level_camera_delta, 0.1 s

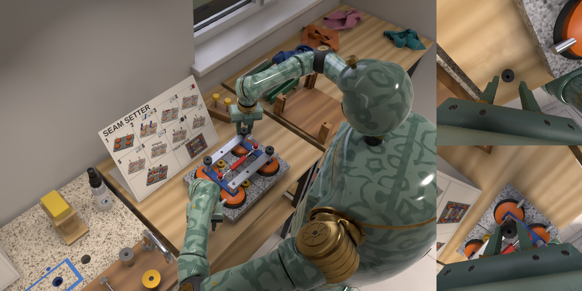R 115 972 884, 0 100 0, 99 0 16, 30. L -21 1062 537, 1 100 0, 100 -1 2, 43. Base. Camera 1123, 2 77 64, 100 -2 0

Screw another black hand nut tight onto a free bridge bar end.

R501500500500519500488 L500500500 B500500500
